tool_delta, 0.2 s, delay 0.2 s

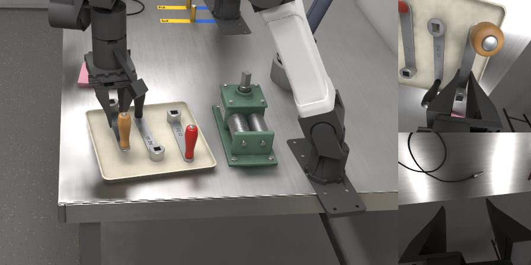R -199 593 1373, 2 100 -5, 26 -5 -96, 75. L -84 670 929, 3 100 -1, -95 3 -30, 19. Camera 719, 5 59 80, 100 -9 0

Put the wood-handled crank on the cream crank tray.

R500500500 L497506530497498500490
